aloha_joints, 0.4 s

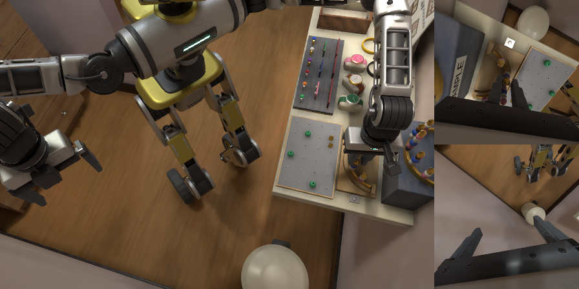R joints 36 115 -8 120 -56 104 -155, 252 -392 272, 0 0 -100, 0 100 0, 110. L joints 109 32 -119 82 -71 75 2, 516 189 83, 0 0 -100, -65 -76 0, 19. Torso joints 354. Base. Camera 627 -238 812, -43 20 -88, 56 82 -9
[1.896, 0.566, -2.074, 1.434, -1.241, 1.301, 0.041, 0.18, 0.625, 2.008, -0.136, 2.100, -0.983, 1.815, -2.709, 1.00, 0.354, 0.000, 0.000, 0.000]

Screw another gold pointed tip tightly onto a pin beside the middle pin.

[1.897, 0.566, -2.075, 1.436, -1.242, 1.300, 0.062, 0.00, 0.625, 2.008, -0.136, 2.100, -0.983, 1.815, -2.709, 1.00, 0.354, 0.000, 0.000, 0.000]
